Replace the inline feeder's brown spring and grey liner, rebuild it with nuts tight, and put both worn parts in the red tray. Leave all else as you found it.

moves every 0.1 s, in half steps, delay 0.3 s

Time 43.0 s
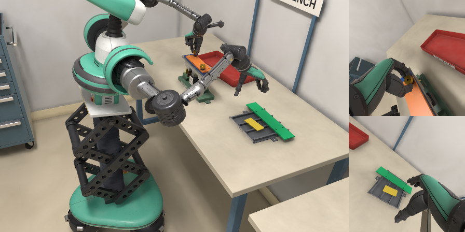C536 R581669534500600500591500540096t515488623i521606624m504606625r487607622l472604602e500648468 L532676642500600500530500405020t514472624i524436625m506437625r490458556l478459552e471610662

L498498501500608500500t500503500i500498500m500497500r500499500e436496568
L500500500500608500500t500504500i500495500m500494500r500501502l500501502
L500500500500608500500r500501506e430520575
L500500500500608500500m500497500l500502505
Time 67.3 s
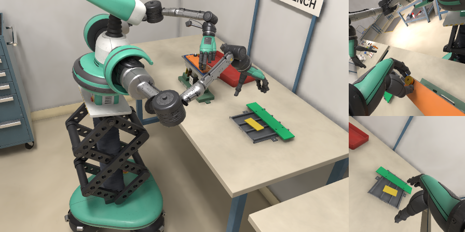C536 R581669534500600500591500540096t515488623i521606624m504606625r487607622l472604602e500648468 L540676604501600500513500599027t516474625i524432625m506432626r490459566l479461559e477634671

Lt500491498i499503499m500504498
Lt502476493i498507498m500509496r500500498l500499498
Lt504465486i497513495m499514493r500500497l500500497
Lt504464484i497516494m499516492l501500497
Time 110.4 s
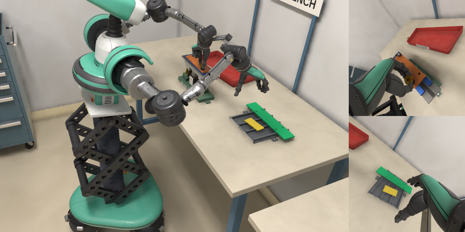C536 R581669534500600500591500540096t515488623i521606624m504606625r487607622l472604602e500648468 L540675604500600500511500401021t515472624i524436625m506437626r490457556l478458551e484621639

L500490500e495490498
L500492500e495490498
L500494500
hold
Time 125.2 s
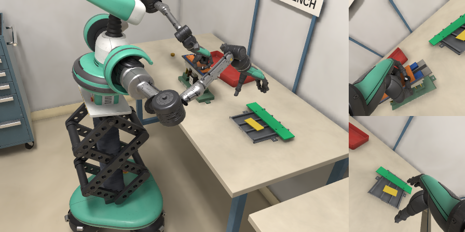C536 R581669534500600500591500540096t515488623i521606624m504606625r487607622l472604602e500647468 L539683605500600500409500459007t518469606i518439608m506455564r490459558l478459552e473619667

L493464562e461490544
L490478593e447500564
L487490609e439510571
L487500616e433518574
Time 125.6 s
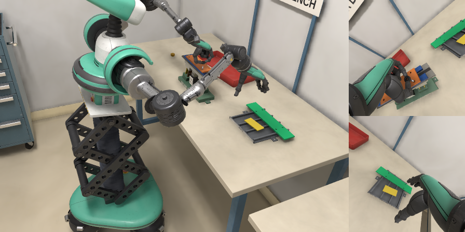C536 R581669534500600500591500540096t515488623i521606624m504606625r487607622l472604602e500647468 L539674607500600500409500459007t518469607i518439608m506455564r490459558l478459552e471616669

L487506616e431524568
L487512616e434528558
L486516614e433534555
L488518613e432530546
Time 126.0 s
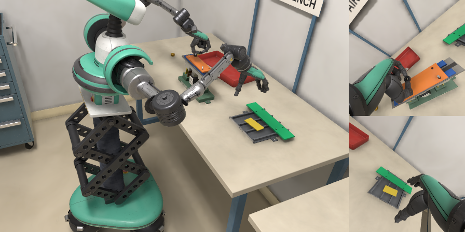C536 R581669534500600500591500541096t515488623i521606624m504606625r487607622l472604602e500647468 L537671628500600500409500459007t518469607i518439608m506455564r490459558l478459552e458618683

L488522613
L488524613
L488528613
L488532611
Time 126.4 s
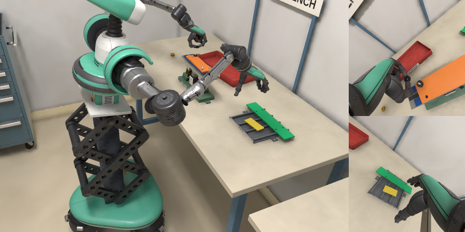C536 R581669534500600500591500540096t515488623i521606624m504606625r487607622l472604602e500647468 L534674651500600499409500460007t518469607i518439608m506455564r490459558l478459552e444624695

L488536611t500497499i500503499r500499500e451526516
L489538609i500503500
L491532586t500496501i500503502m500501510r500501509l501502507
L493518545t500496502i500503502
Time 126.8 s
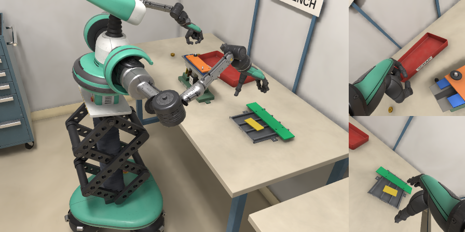C536 R581669534500600500591500540096t515488623i521606624m504606625r487607622l472604602e500648468 L532680675500600499409500460004t518468605i519442606m506455564r490459558l478459552e431632701

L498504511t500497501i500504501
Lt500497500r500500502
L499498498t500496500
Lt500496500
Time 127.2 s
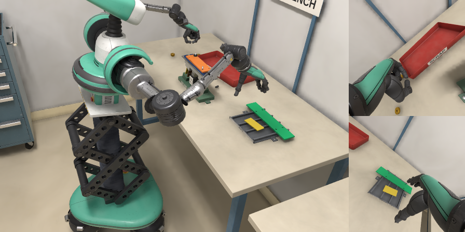C536 R581669534500600500591500540096t515488623i521606624m504606625r487607622l472604602e500647468 L529687692500600499409500459000t518464606i519446608m506457572r490460564l479461558e424636703

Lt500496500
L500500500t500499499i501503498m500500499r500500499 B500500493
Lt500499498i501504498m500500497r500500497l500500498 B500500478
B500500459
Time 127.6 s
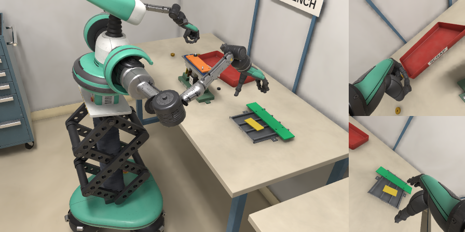C536 R581669534500600500591500540096t515488623i521606624m504606625r487607622l472604602e500647468 L529687692500600500409500459000t518460607i519448609m506457574r490459566l479461559e424636703

Lm500500497r500500497l500500497 B500500446
Lm500500497r500500497 B500500442
Lr500499498l500499498 B500500448
Lr500499498 B500500462
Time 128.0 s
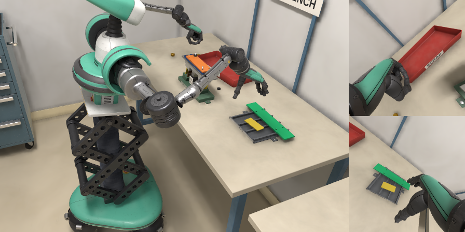C536 R578669525500600500594500535096t515488623i521606624m504606625r487607622l472604602e494647464 L536687686500600500406500465000t517460606i520449608m506457572r490459564l479461558e431636703

B500500481
hold
hold
hold
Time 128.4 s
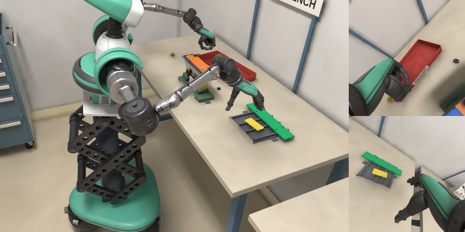C536 R569669503500600501598500521096t515488623i521606624m504606625r487607622l472604602e477647455 L551687669500600500402500479000t517460606i520449608m506457569r490459561l478460555e450636701

hold
Li500502499
hold
hold
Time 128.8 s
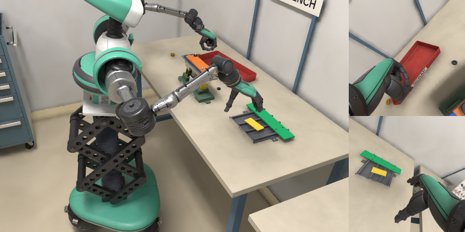C536 R569669502500600500598500520096t515488623i521606624m504606625r487607622l472604602e476647455 L552687668500600500402500480000t517460606i520449608m506457569r490459561l478460555e451636701

L502500495500506500500
L504502488500514500500t500502500i500497500m500500501r500500501l501501501
L508506480500526500500t500510500i499488500m500500502r500500502l500500502
L510508475500534500500t500513501i498482500m500501504l500500503
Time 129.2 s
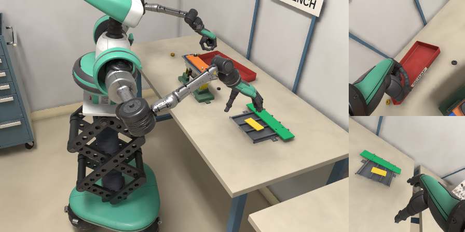C536 R569669502500600500598500520096t515488623i521606624m504606625r487607622l472604602e476647455 L552687668500600500402500480000t517460606i519449608m506457569r490459561l478460555e451636701

L511510472500538500500t500513500i498485500r500500502
L510508471500540500500m500499503r500500502
L510510469500540500500m500499502r500500502l500500501
L512510468499540498500r500500502
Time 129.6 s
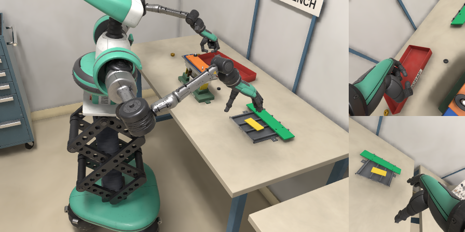C536 R569669502500600500598500520096t515488623i521606624m504606625r487607622l472604602e476647455 L554688663500600500400500499010t517471606i518435608m506457572r490459563l478460557e452637701

L512512470499540498500
L512512470500540500500r500501501l501501501e521504492
L510514471500540500500r500501501e527500488
L512512468500540500500
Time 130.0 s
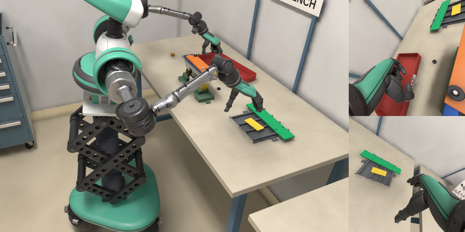C536 R569669502500600500598500520096t515488623i521606624m504606625r487607622l472604602e476647455 L556690657500600500404500528018t517476606i517430608m506457574r490459565l478460559e456638700

L512512468498540501500
L510518469498540501500
L510516471499540498500
L510516471499540498500
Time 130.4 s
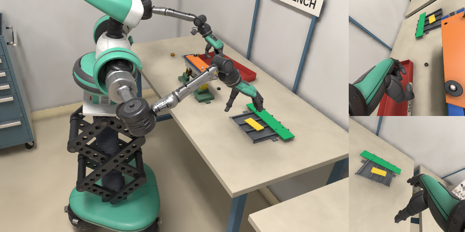C536 R569669502500600500598500520096t515488623i521606624m504606625r487607622l472604602e476647455 L559693651500600500416500554018t517476606i517430608m506457574r490460566l479461560e461639697

L512518470500540500500
L512520470500540500500
L512520468500540500500
L510522469500540500500
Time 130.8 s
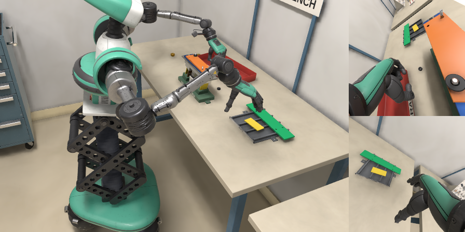C536 R569669502500600500598500520096t515488623i521606624m504606625r487607622l472604602e476647455 L561697644500600499434500575018t517476606i517430608m506457574r490460566l479461560e468643694

L510524471500540500500e542514463
L510528471500540500500e543514461
L512532470499540498500e544518456
L512542468500540500500
